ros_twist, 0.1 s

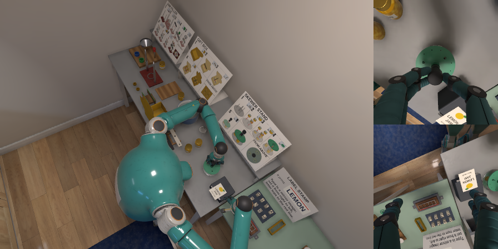R 360 -252 1032, 1 0 -100, 0 100 0, 126, tips 0 -75 146, 12 74 147, -12 74 147. L 381 74 889, 0 0 -100, 89 -45 0, 19, tips 0 19 145, 12 -17 146, -12 -17 146. Base. Camera 0 -359 2280, 17 46 -87, 97 -21 7

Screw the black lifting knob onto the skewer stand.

right_twist: {linear: {x: 0.000, y: 0.000, z: 0.000}, angular: {x: 0.00, y: 0.00, z: 0.00}}
right_gripper: {position: 0.126}
right_thumb: {thumb_x: 0.000, thumb_y: 0.000, thumb_z: 0.000}
right_index: {index_x: 0.000, index_y: 0.000, index_z: 0.000}
right_middle: {middle_x: 0.000, middle_y: 0.000, middle_z: 0.000}
left_twist: {linear: {x: 0.000, y: -0.008, z: -0.002}, angular: {x: -0.02, y: 0.00, z: -2.14}}
left_gripper: {position: 0.004}
left_thumb: {thumb_x: 0.000, thumb_y: 0.000, thumb_z: 0.000}
left_index: {index_x: 0.000, index_y: 0.000, index_z: 0.000}
left_middle: {middle_x: 0.000, middle_y: 0.000, middle_z: 0.000}
cmd_vel: {linear: {x: 0.000, y: 0.000}, angular: {z: 0.00}}
